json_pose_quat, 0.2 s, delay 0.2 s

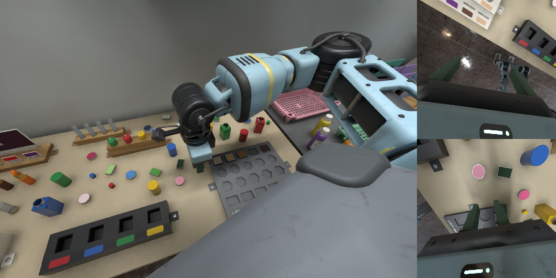R 420 -146 855, 1 0 -100, 97 -24 0, 33. L 335 369 978, 0 0 -100, 0 -100 0, 110. Base. Head -32 50. Camera 195 -41 1259, 55 -34 -77, -53 -85 0
{"right": {"position": [0.420, -0.146, 0.855], "rotation": [0.001, 0.787, 0.617, 0.003], "gripper": 0.033}, "left": {"position": [0.335, 0.369, 0.978], "rotation": [0.001, -1.000, -0.001, 0.000], "gripper": 0.110}, "base": [0.000, 0.000, 0.000], "head": [-0.559, 0.872]}

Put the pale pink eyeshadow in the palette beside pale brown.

{"right": {"position": [0.431, -0.085, 0.838], "rotation": [0.000, 0.783, 0.622, 0.005]}, "left": {"rotation": [0.000, -1.000, -0.001, 0.000]}}
